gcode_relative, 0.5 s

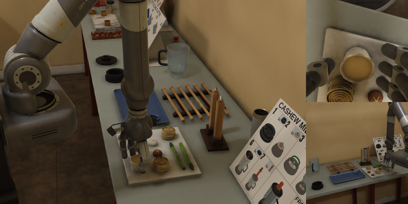R 360 -57 858, -1 0 -100, 8 100 0, 69, tips 0 -47 175, 30 45 178, 0 45 178, -30 45 178. Base. Camera -104 -1016 1672, 42 77 -49, 88 -48 0

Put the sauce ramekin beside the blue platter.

G91 G1 X0.1 Y-0.2 Z-1.0 A0.0 B0.0 C0.0 S50.0
M100 (thumb) 0.0 12.5 0.0
M100 (index) 0.0 -12.1 0.1
M100 (middle) 0.0 -12.1 0.1
M100 (ring) 0.0 -12.1 0.1
